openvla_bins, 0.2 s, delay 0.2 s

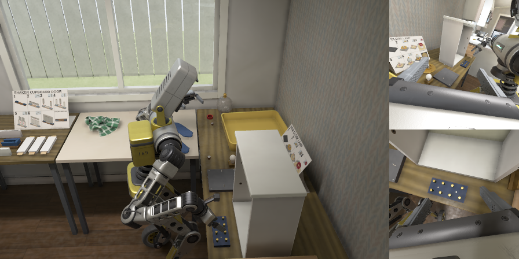R 88 388 1355, 51 53 68, 48 48 -74, 110. L -9 -150 1863, 48 53 -70, -88 28 -39, 110. Base. Camera 1231, -1 -84 -55

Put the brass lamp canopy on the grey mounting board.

128 128 128 128 128 128 255 128 128 128 128 128 128 255 130 128 128
